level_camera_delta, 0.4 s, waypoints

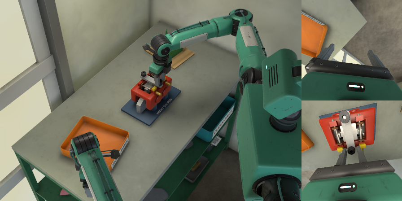R 41 1243 1234, -1 100 1, 58 -1 81, 33. L -207 1213 710, 0 100 0, -6 0 -100, 110. Base. Camera 1415, 0 74 67, 100 0 0

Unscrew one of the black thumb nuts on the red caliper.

R499500499500604501500 L500500500500500500500 B500500500
